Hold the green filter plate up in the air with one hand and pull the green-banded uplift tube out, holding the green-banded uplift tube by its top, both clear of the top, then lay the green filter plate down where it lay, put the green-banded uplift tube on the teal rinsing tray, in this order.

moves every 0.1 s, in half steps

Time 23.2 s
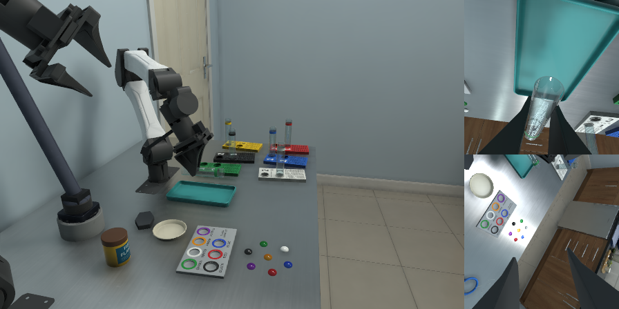C522 R449522379558570542548429552055 L474598454545589490518501598024

L503524508
hold
hold
L500502502
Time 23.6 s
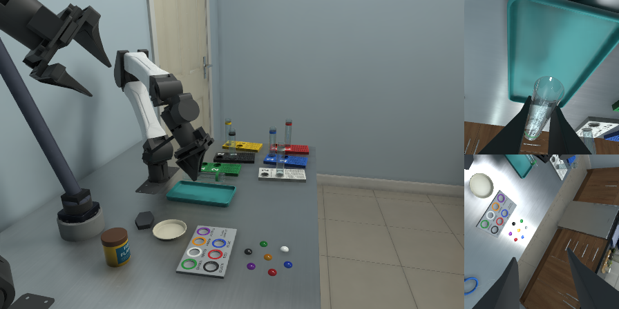C522 R449522379558570542548429552055 L474601454546588490518501598024

L498508502
L499520504500498502500
L497532505501498504500
L496544503501500506500
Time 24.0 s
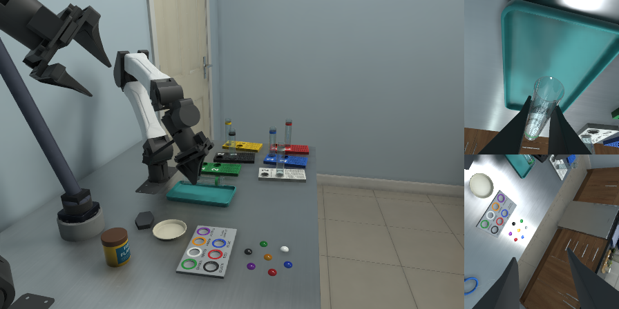C522 R449522379558570542548429552055 L474605455544589491517501598024

L496546503
L498542502501500504500
L500530500
L500522498
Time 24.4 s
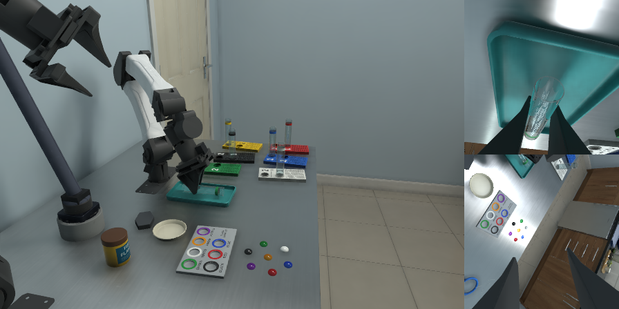C522 R449522379558570542548429552055 L473612455542590492517501598024

L500514500
L500510500
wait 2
L500504500500500500521
hold
